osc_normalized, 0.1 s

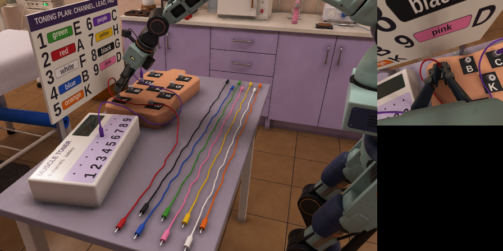R 812 125 115, 57 6 -82, 9 -100 -1, 11. Base. Camera 133 965 549, 38 -78 -49, -90 -44 -1

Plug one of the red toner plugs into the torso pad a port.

[-0.001, 0.000, -0.028, 0.000, 0.000, 0.000, 0.92, 0.000, 0.000, 0.000]
